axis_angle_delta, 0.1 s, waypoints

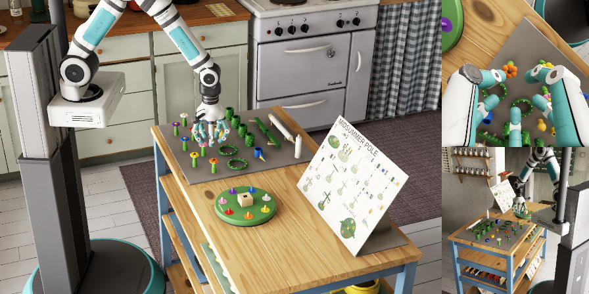R 516 5 950, -1 0 -100, -15 99 0, 53, tips 0 -35 147, 32 -11 146, 20 28 146, -20 28 146, -32 -11 146. Base. Camera 740 -1981 2073, -8 86 -50, 100 9 -1

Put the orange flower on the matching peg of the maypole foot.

position: 0.1 -1.7 -1.8; rotation: 0.10 0.00 0.99 0.9; gripper: 5.4; thumb: 0.0 0.0 0.0; index: 0.0 0.0 0.0; middle: 0.0 0.0 0.0; ring: -0.1 0.1 0.1; little: 0.0 0.0 0.0
base: 0.0 0.1 0.0
